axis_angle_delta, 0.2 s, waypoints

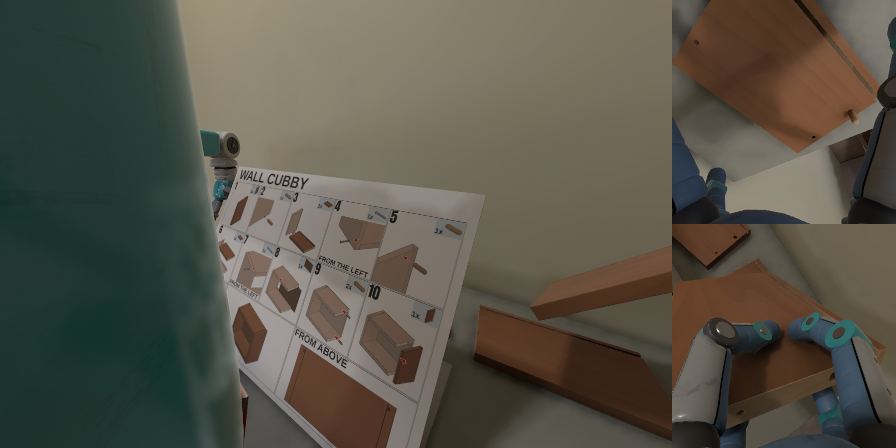R 536 55 243, 24 68 -70, 70 -62 -36, 19, tips 0 -13 122, 13 0 123, 0 20 122, -20 0 122. L 201 800 86, 0 0 -100, -79 -62 0, 126, tips 0 83 118, 97 0 107, 0 -83 118, -99 0 106. Base. Head 60 20. Camera 124 80 317, 48 81 -34, 86 -51 0

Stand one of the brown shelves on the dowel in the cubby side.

right position: 0.0 0.0 0.1; rotation: 0.91 0.42 0.01 0.3; gripper: 0.5; thumb: 0.1 2.2 -1.6; index: -3.1 0.4 -2.3; middle: 0.4 -3.8 -3.1; ring: 3.4 0.4 -2.6
left position: 0.0 -0.2 -2.7; rotation: -0.17 0.08 0.98 0.3; thumb: 0.0 0.0 0.0; index: 0.1 0.0 -0.1; middle: 0.0 -0.1 0.0; ring: 0.0 0.0 0.0
base: 0.0 0.0 0.0
